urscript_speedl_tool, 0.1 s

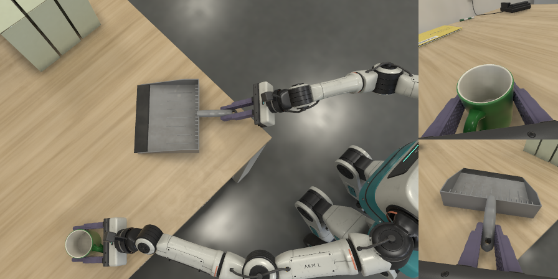R 49 1104 375, -81 59 0, 0 0 100, 21. L -394 1100 -33, -89 44 -6, -6 0 100, 78. Camera 1148, 0 97 25, 100 0 0

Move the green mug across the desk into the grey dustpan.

speedl(in_tool([0.000, 0.000, 0.000, 0.00, 0.00, 0.00]), a=5) # right
rq_move(255) # right
speedl(in_tool([0.000, 0.000, 0.000, 0.01, 0.01, -0.03]), a=5) # left
rq_move(120) # left
